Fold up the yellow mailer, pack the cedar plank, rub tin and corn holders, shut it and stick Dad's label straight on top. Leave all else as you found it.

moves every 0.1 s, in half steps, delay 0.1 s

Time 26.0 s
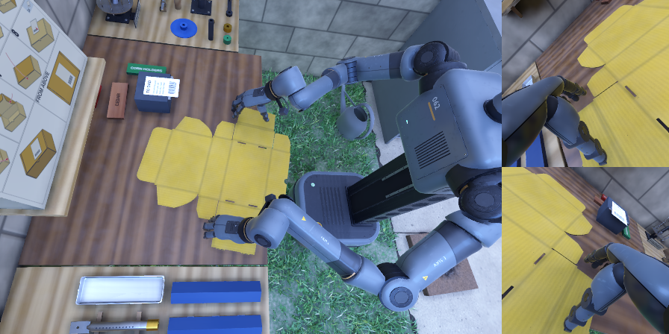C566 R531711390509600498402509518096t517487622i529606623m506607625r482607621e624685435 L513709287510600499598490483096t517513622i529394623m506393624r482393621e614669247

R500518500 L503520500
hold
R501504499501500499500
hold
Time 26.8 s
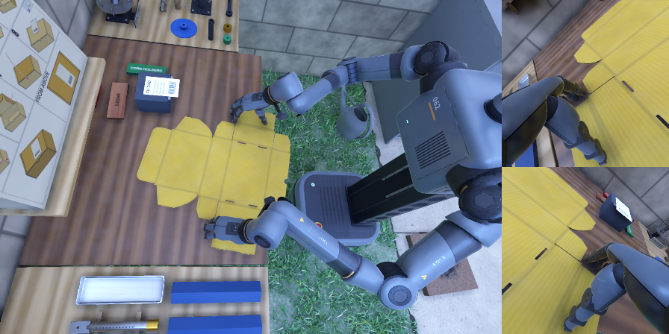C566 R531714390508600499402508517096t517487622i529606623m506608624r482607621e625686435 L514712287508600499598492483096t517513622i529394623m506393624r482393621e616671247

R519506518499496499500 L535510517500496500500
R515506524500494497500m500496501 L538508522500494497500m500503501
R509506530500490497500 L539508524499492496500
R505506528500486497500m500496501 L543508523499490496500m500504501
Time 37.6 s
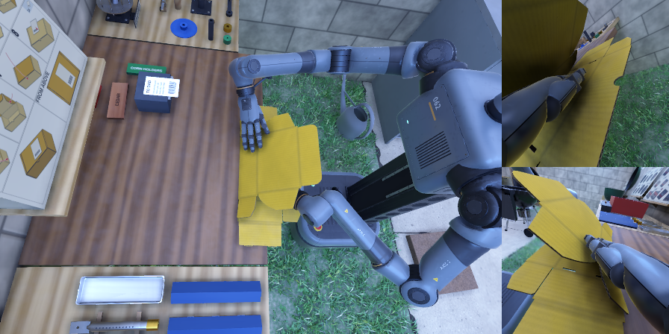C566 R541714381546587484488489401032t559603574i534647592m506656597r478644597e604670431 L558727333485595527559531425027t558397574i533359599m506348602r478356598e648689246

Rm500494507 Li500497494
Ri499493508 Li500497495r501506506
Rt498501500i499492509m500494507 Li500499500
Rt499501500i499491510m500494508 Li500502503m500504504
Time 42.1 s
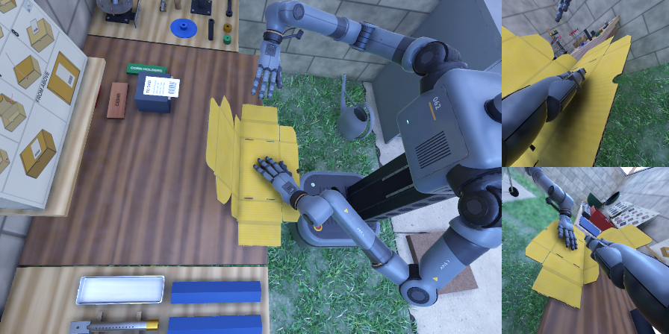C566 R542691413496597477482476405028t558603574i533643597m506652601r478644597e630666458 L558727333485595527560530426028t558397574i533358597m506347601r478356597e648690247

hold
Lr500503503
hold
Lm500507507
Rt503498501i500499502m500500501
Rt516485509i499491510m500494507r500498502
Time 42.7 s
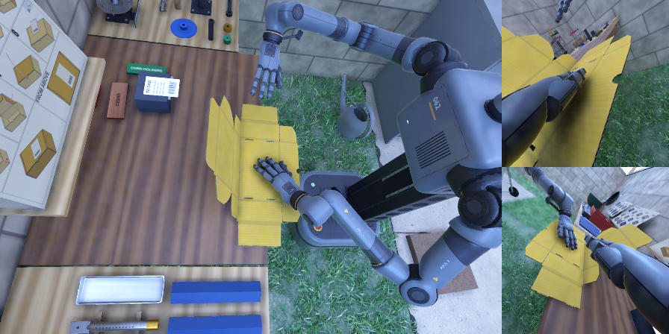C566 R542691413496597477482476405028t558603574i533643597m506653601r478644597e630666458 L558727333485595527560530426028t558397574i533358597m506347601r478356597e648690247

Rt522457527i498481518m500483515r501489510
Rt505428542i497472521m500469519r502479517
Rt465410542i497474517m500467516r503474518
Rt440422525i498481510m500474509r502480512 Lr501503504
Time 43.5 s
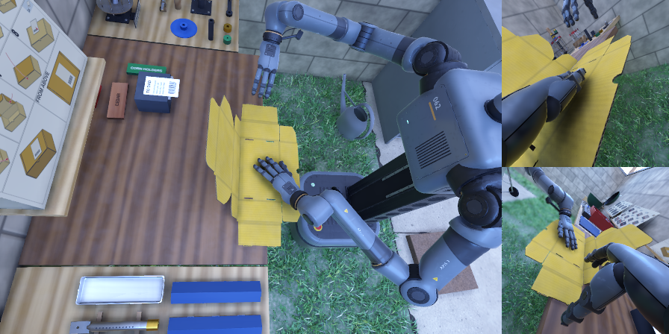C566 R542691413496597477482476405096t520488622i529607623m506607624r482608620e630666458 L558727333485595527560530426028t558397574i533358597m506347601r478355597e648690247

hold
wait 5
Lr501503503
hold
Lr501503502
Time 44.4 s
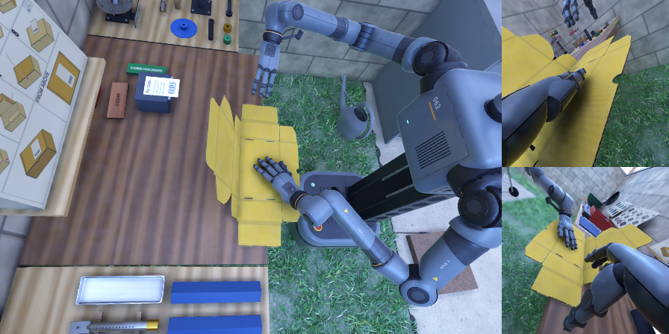C566 R542691413496597477482476405096t517487622i529607623m506607624r482607621e630666458 L558727333486595527560530426028t558397574i533358597m506347601r478355597e648690247

hold
Lm500508509r501504503
hold
Lr501505504
Lr501505505
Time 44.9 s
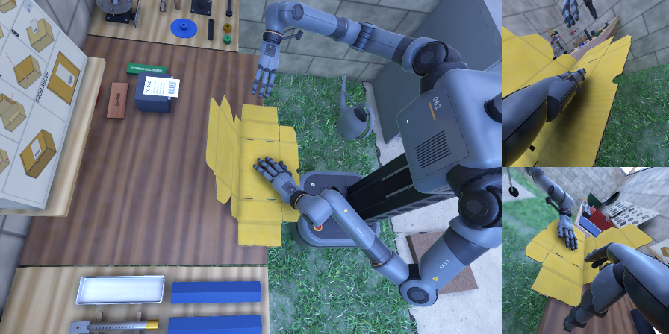C566 R542691413496597477482476405096t517487622i529607623m506607624r482607621e630666458 L558727333486595527560530426028t558397574i533358597m506347601r478357596e648690247

Lm500507508r501504504
hold
Lm500506507
Lm500508508
Lm500507507r501503505
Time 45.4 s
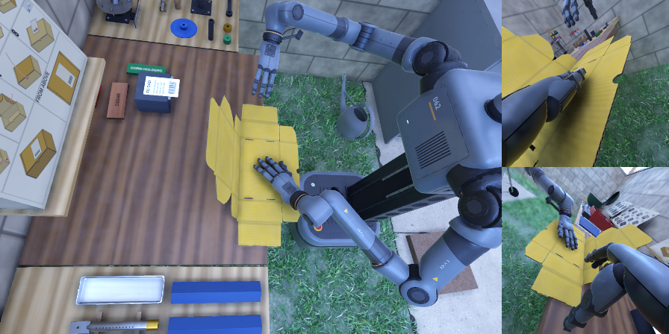C566 R542691413496597477482476405096t517487622i529607623m506607624r482607621e630666458 L558727333486595527560530426028t558397574i533358597m506347602r478357596e648690247

hold
Lm500506506r501504506
R497502494t499509502i499493502m500497500r500497500 Lm500508507r501504505
R494508459503496500500t499511502i499490502m500492500r501491500
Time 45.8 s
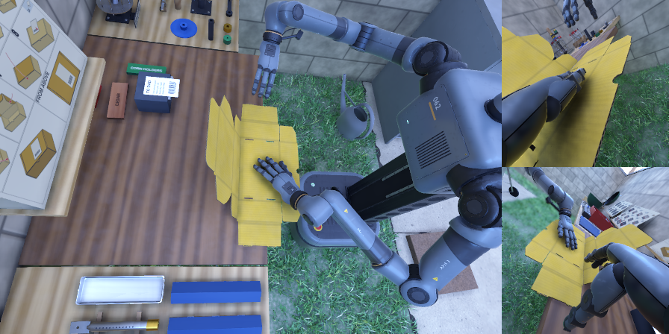C566 R542691413496597477482476405096t517488622i529605624m506607624r482607621e630666458 L558727333485595527560530426028t558397574i533358597m506347601r478356597e648690247

R493518416507494499500m500489500r501488500
R492522395511492498500i500495500m500495500r501494500 Lr501503504
R492520392511492498500t500502500i500497499m500495500r500496500
R492520392510492499500t500505500i500498500m500499500 Lr501503503
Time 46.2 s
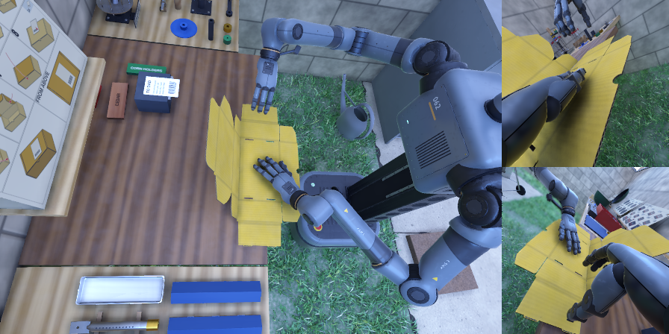C566 R540695392498599484487484402082t517498624i528595625m506598624r483597621e622669452 L558727333485595527560530426028t558397574i533358597m506347601r478355597e648690247

R490522394508494500500t500501500m500498500 L503512497m500507508
R490522394510494499500t500499500m500499500 L519490496497504494500
R493522394511492500500 L541468494500508497500
R493520394510492502500 L570474492504512504500m500506506r500501501
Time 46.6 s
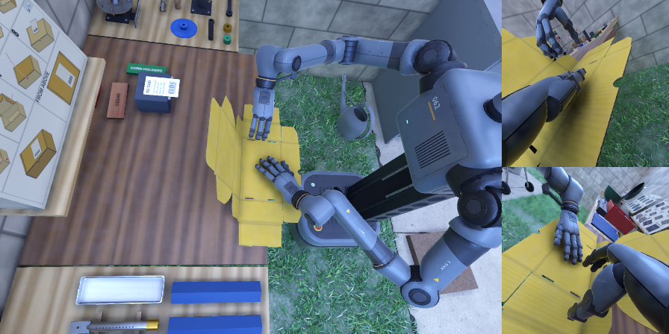C566 R538701369500600492493492401080t517499624i528594625m506596624r483595621e612670441 L562724332487595527558530424025t558397574i533358597m506353607r478358600e650688244

R496522397508492500500 L592494490508514509500m500497497r500498498
R498538419507494499500 L602508492511514512500m500494494r500497497e586468460
R497554445506496500500 L602510492510516513500m500493493e582458461
R498554474 L601514496508514512500e572450463
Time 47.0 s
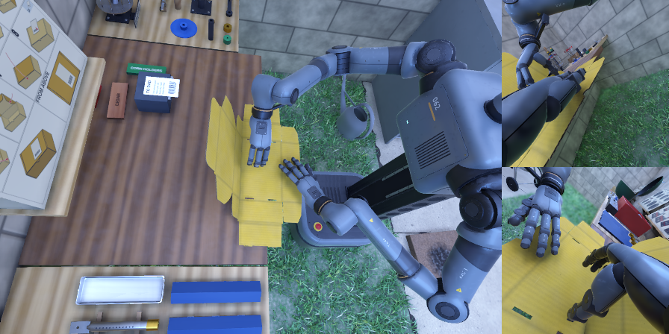C566 R538707352501600498497498400080t517498624i528594625m506596624r483595621e605671431 L580723331482592535548539422027t558397574i533358597m506350604r478356598e663683237

R499544493 L598522501508512509500e559450469
R500536503 L579546511505508506500
R501528501 L549568520
R501524501 L508568520
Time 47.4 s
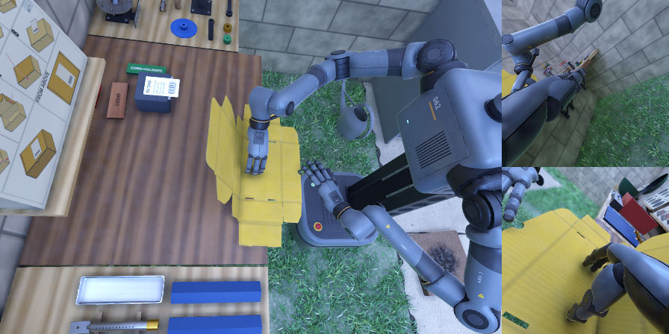C566 R537715350500600499498499400082t516497623i528594625m506595624r483595621e605673427 L600733333479589541540546420028t558397574i533358597m506347602r478356597e678676233

Rt501502500 L473552515
R497522506 L449528510
Rt501505501m500499500 L442506505
Rt500509501i500497500m500497500 L460496502
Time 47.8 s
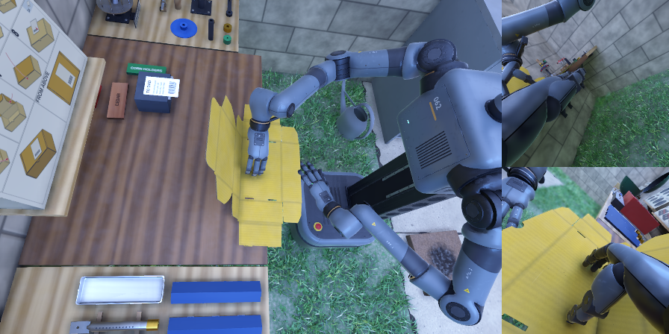C566 R537715350500600500498500400083t517496623i528594625m506596624r483595621e605673427 L591740335479589541540546420028t558397574i533358597m506347602r478356597e669682236

hold
Rt500507501i500498500m500498500 L496500498
Rm500499501
Rt500505501i500501500 L497498500
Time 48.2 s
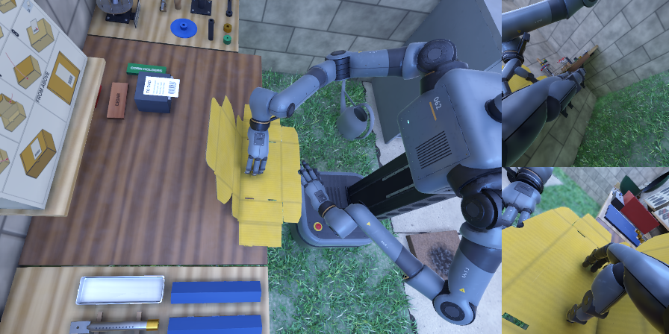C566 R537715350500600500498500400080t517497623i528593625m506594624r483595621e605673427 L590739335479589541540545420028t558397574i533358597m506347602r478356597e667682236

Rt500504501 L502482496501502499500
L504460493501506499500
Rt500503501m500501500 L500448494500508500500r500499499
L492446497499508499500
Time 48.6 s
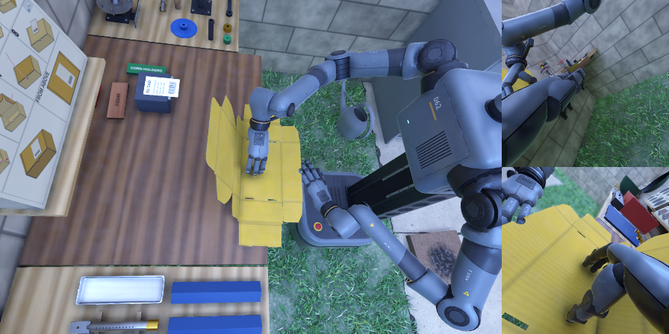C566 R537715350500600500498500400081t517497623i528594625m506594624r483595621e605673427 L591732334481589541537545419028t558397574i533358597m506347602r478357599e666677232

L480444497497506500500r500500499
Rt500504500m500501500 L470446498496504498500r500499497e473486489
Rt500506500i500499500 L462452497494504497500r500497495e469494496
Rm500500501 L456458497492502497500r500495495e463498499
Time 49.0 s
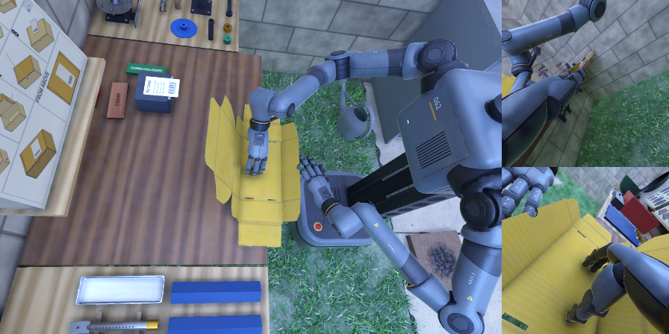C566 R537715350500600500498500400081t517497623i528594625m506594624r483595621e605673427 L586722332485591538535541416028t558397574i533358597m506347602r479361602e660674229

Rt500506501 L450464500490498495500r499494494
R501522504t500505501 L445474500487498495500r499493493
Rt500504501 L445486500486496494500
Ri500501500 L449496498486496494500r499493491
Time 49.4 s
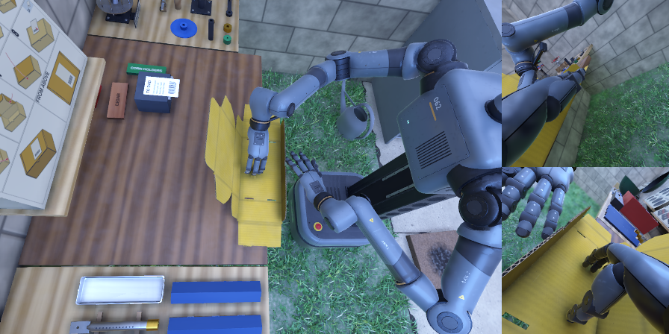C566 R537715350499600499498499400080t517497623i528593625m506594625r483595621e605674427 L578716332487595530536532412028t558397574i533358597m506347602r479359601e652674230

Rt500503501 L455506499487496493500r499494492
L460512499487496493500
Rm500501500 L473510498492496494500r500496495
Rm500501500 Lr500497497
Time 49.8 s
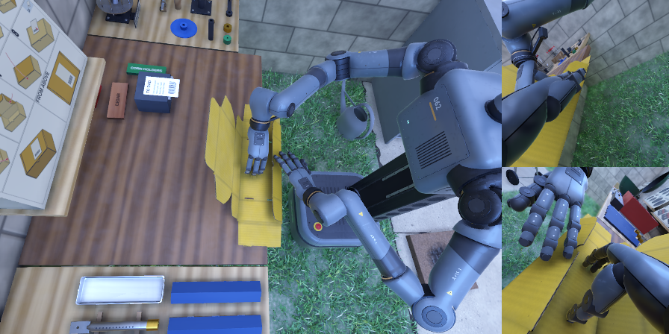C566 R537715350499600499498499400080t517497623i528594625m506594625r483595621e605674427 L569717331491597520538522410028t558397574i533358597m506347602r478353592e641675234

Rt500505501
Ri500499500m500499500 L494504500499498499500
hold
Rt500506501 Lr500501501
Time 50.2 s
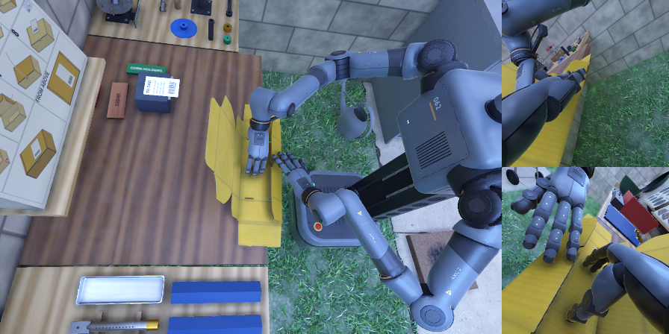C566 R537715350499600500497500400080t517497624i528593625m506594624r483595621e605674427 L569717331491598520539522410028t558397574i533358597m506347602r478351590e641675234

Ri500499500 Lr500501502
Lr500502503
Lr500503504
Rt500505500 L497506500r501505507
Ri500501500m500500501 L516504499507500502500r501505507
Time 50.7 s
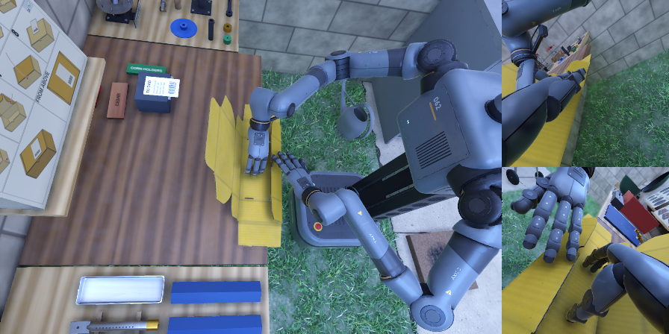C566 R537715350499600500497500400080t516497624i528592625m506594624r483595621e605673427 L569717331490597520539522410028t558397574i533358597m506347602r478352593e641675234

L538500500515500505500r501506507
Rt500504501 L550504500518502505500
Rt500503501 L550514500518502505500r501505505
Ri500501500 L548522496515502505500r500502501
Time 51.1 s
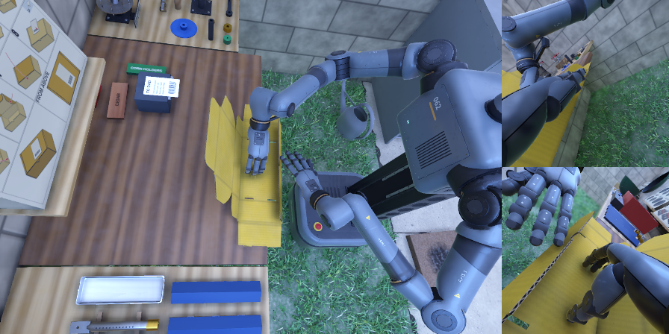C566 R537715350499600499498499400080t516497623i528593625m506594625r483595621e605674427 L578716332486594531536534413028t558397574i533358597m506347602r478358599e653674230

Rm500501500 L550526486511502503500r500500499
L546518462507502502500r500497497
Rm500501500 L540508435504500499500
Rt500504501i500499500 L522494427504496493500r500498498e518402458
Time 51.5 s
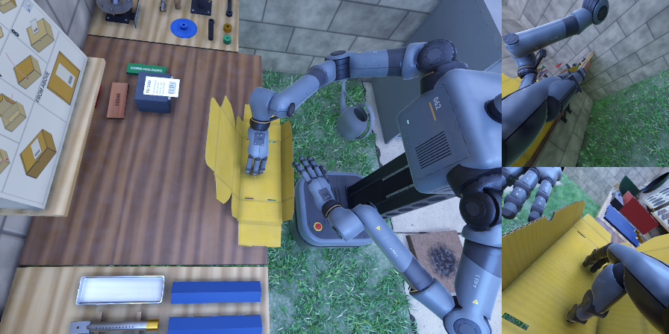C566 R537715350499600499498499400080t517497623i528594625m506594625r483595621e605674427 L589720326484591539534542416028t558397574i533358597m506347602r478357598e661661222

L504484428509492486500r500499499e526434478
L492476428512492483500e543470493
Rt500505500 L483468417516488479500e554492502
Rt500506500i500499500m500499500 L474460409522486474500e552504506
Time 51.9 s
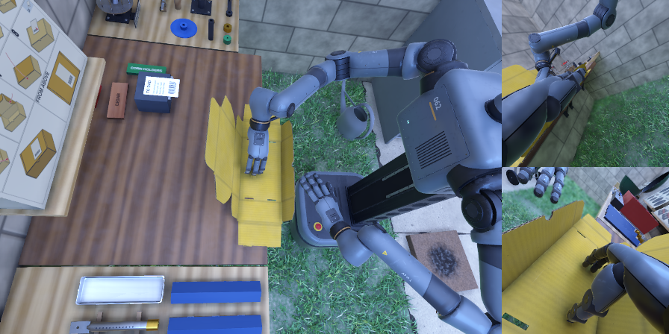C566 R537715350500600500498500400080t517497624i528593625m506594625r483595621e605673427 L590716310490589545543544421028t558397574i533358597m506347602r478356597e671651219

Rt500507501 L470456404523486472500e539506507
Rt500506501m500499500 L470456401523484472500e527502505
Rt500505501 L472458403523484472500e517502503
Rt500504501i500501500 L472460403523484472500e507502502
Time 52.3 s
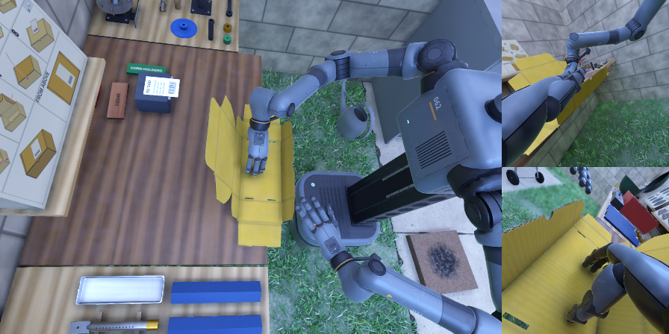C566 R537715350500600500498500400080t516497623i528592625m506594624r483595621e605673427 L585706289500581559561546436028t558397574i533358597m506347602r478356597e678652221

Rm500500501 L472460403525484471500e504512504
Rt500503501 L476464413522486474500e501522507
Ri500501500 L485480449513492485500
Rm500501500
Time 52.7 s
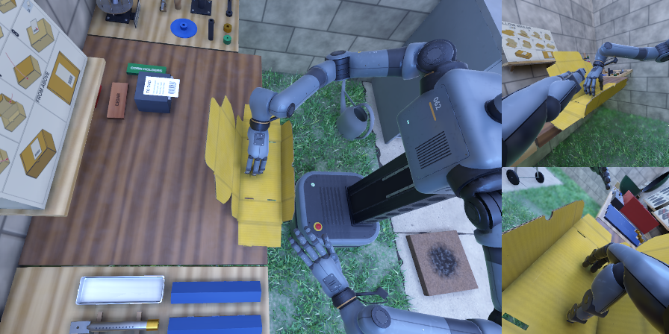C566 R537715350499600500498500400080t517497624i528593625m506594625r483595621e605674427 L580697271507570571575543450028t558397574i533358597m506347602r478356597e678655222

Rt500506500i500499500m500501500 L496500501
Rt500508501i500498500m500499500
Rt500509501i500497500
Rt500508501i500499500m500499500
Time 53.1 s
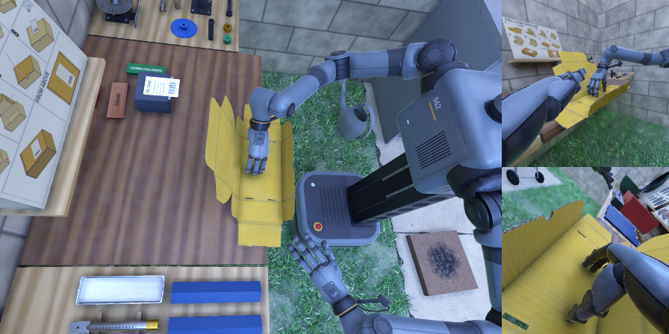C566 R537715350500600500498500400079t516497623i528592625m506594624r483595621e605673427 L580697270507569572576543451028t558397574i533358597m506347602r478356597e678655222

Rt500506501 L494504500
Rt500505501i500501500 L493506501
Rt500504500i500502500m500500501
L497502500499500499500
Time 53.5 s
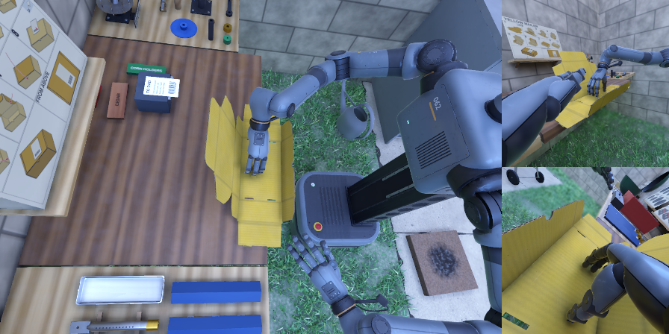C566 R537715350500600500498500400079t516497623i528592625m506594624r483595621e605673427 L579697270508569572576543451028t558397574i533358597m506347602r478356597e678655222

Rt500503500
Ri500501500
Lt505503501
Lt525527513i500503503m500502501r500501501
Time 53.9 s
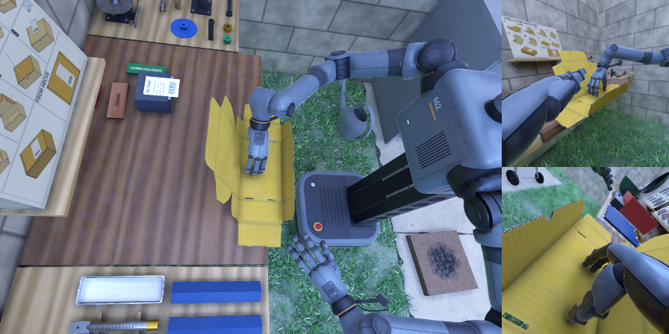C566 R537715350499600499498499400081t516497623i528594625m506594625r483595621e605674427 L579697270508570571576542451028t559397574i533358597m506347602r478356597e678655221

Rm500501500 Lt525564532i499508507m500508505r500504503
Lt497599541i499508507m500514505r501506504
Lt447612526i499508506m500519504r501511505
Lt440583508i499506504m500513501r501507503
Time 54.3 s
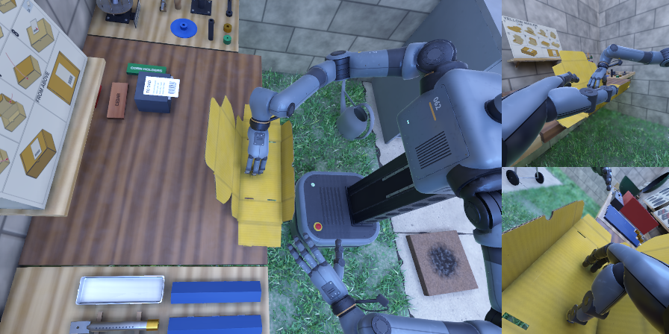C566 R537715350499600499498499400081t516497623i528594625m506594624r483595621e605674427 L579697270508570571576542451096t567488617i532366604m506362608r479363602e678655221

Lt452549490
Lt480519489i500502501r500503501
Lt490506494
Lt495502497
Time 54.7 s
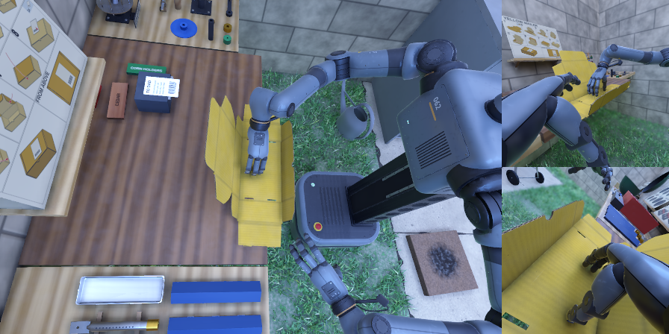C566 R537715350499600499498499400081t516497623i528594625m506594624r483595621e605674427 L579697270508570571576542451096t520536608i532370607m506368608r479369604e678655221

Lt497501498
Rt500503501
L484502504502496496500t500496503i499505504m500506504r500504504
L453506509506484489500t500493508i499510509m500511509r501510508
L429508512510474482500t500488510i499512510m500513510r501512510
